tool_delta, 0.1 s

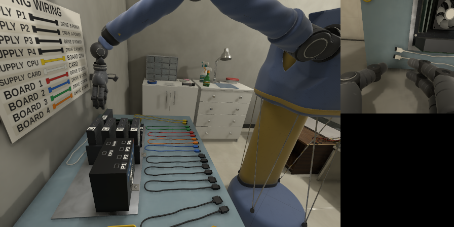R -348 311 773, -6 100 -1, 10 0 -100, 42, tips 0 -33 176, 15 31 178, -15 31 178. Base. Camera 1231, 3 41 91, 100 -7 0

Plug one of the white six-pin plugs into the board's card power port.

R495500533500499506501t500500500i500500500m500500500 B500500500
